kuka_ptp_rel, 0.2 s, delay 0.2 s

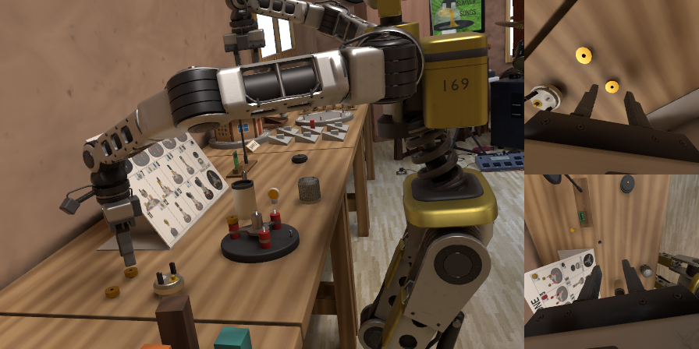R joints 120 56 -98 91 -75 108 -64, 441 -322 1146, 1 -5 -100, -99 -17 0, 37. L joints 92 30 -116 59 -75 70 -114, 570 254 869, 0 0 -100, 64 -76 0, 47. Torso joints 421. Base. Camera 29 1023 1256, 28 -92 -28, -96 -26 -13

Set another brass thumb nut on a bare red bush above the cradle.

R: PTP_REL {A1 -0.02, A2 -0.05, A3 -0.01, A4 -0.06, A5 -0.01, A6 -0.01, A7 -0.02}
L: PTP_REL {A1 -1.47, A2 -0.59, A3 0.04, A4 -1.32, A5 -0.20, A6 -0.95, A7 -0.53}
